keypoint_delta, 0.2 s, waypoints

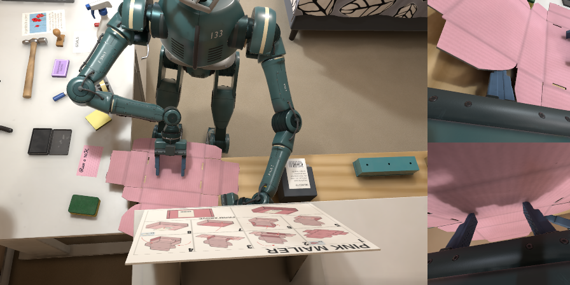R -63 1155 434, 0 66 -75, 100 0 -1, 80. L 70 1151 273, -84 53 -10, -10 2 99, 0. Base. Camera 1223, 7 90 44, 100 -8 0

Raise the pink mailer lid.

R498510500500505505500505504 L486496487498494517496494507 B500500500
